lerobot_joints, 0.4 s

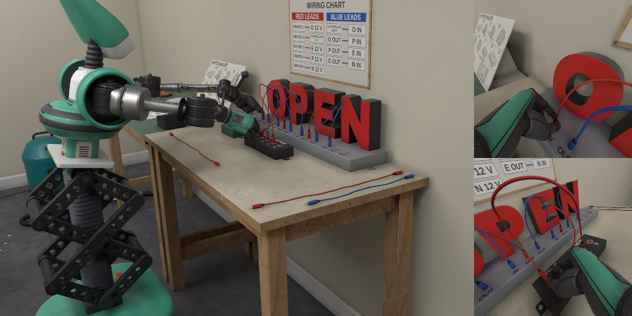R joints 91 40 -95 106 19 -79 158, 647 -109 66, 66 39 -64, 49 -87 -2, 0, tips 14 42 124, 17 53 125, 6 44 68, -10 41 61, -21 40 55. L joints 89 17 -81 63 24 -66 132, 782 76 84, 60 -37 -71, -52 -85 0, 0, tips 15 -38 124, 16 -56 126, 7 -44 66, -10 -41 58, -22 -41 53. Torso joints 177. Base. Camera -259 -1800 578, 41 86 -31, 89 -45 -6
{"right_j1.pos": 91.4, "right_j2.pos": 39.8, "right_j3.pos": -95.4, "right_j4.pos": 106.1, "right_j5.pos": 19.1, "right_j6.pos": -78.7, "right_j7.pos": 158.4, "right_grip.pos": 0, "right_thumb_x.pos": 14.5, "right_thumb_y.pos": 41.7, "right_thumb_z.pos": 123.8, "right_index_x.pos": 16.9, "right_index_y.pos": 53.5, "right_index_z.pos": 125.4, "right_middle_x.pos": 6.0, "right_middle_y.pos": 43.8, "right_middle_z.pos": 68.4, "right_ring_x.pos": -9.7, "right_ring_y.pos": 41.3, "right_ring_z.pos": 60.5, "right_little_x.pos": -21.4, "right_little_y.pos": 40.4, "right_little_z.pos": 54.9, "left_j1.pos": 88.7, "left_j2.pos": 16.8, "left_j3.pos": -80.8, "left_j4.pos": 63.3, "left_j5.pos": 24.0, "left_j6.pos": -65.9, "left_j7.pos": 132.3, "left_grip.pos": 0, "left_thumb_x.pos": 15.4, "left_thumb_y.pos": -38.2, "left_thumb_z.pos": 124.5, "left_index_x.pos": 16.0, "left_index_y.pos": -55.9, "left_index_z.pos": 125.5, "left_middle_x.pos": 6.8, "left_middle_y.pos": -44.3, "left_middle_z.pos": 66.1, "left_ring_x.pos": -10.0, "left_ring_y.pos": -40.9, "left_ring_z.pos": 58.3, "left_little_x.pos": -21.6, "left_little_y.pos": -40.5, "left_little_z.pos": 53.1, "t1.pos": 177.2, "forward.pos": 0.0, "left.pos": 0.0, "turn_left.pos": 0.0}

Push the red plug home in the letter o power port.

{"right_j1.pos": 91.4, "right_j2.pos": 39.6, "right_j3.pos": -95.4, "right_j4.pos": 105.7, "right_j5.pos": 19.1, "right_j6.pos": -78.5, "right_j7.pos": 158.3, "right_grip.pos": 0, "right_thumb_x.pos": 14.6, "right_thumb_y.pos": 44.8, "right_thumb_z.pos": 122.8, "right_index_x.pos": 17.1, "right_index_y.pos": 51.1, "right_index_z.pos": 124.7, "right_middle_x.pos": 6.0, "right_middle_y.pos": 43.8, "right_middle_z.pos": 68.9, "right_ring_x.pos": -9.8, "right_ring_y.pos": 40.7, "right_ring_z.pos": 61.0, "right_little_x.pos": -21.2, "right_little_y.pos": 40.5, "right_little_z.pos": 54.9, "left_j1.pos": 87.6, "left_j2.pos": 16.2, "left_j3.pos": -81.0, "left_j4.pos": 61.7, "left_j5.pos": 23.3, "left_j6.pos": -64.6, "left_j7.pos": 132.6, "left_grip.pos": 0, "left_thumb_x.pos": 16.0, "left_thumb_y.pos": -51.1, "left_thumb_z.pos": 120.5, "left_index_x.pos": 18.1, "left_index_y.pos": -42.6, "left_index_z.pos": 121.5, "left_middle_x.pos": 6.8, "left_middle_y.pos": -45.3, "left_middle_z.pos": 63.4, "left_ring_x.pos": -10.0, "left_ring_y.pos": -42.3, "left_ring_z.pos": 56.6, "left_little_x.pos": -21.6, "left_little_y.pos": -41.6, "left_little_z.pos": 51.8, "t1.pos": 176.9, "forward.pos": 0.0, "left.pos": 0.1, "turn_left.pos": 0.0}
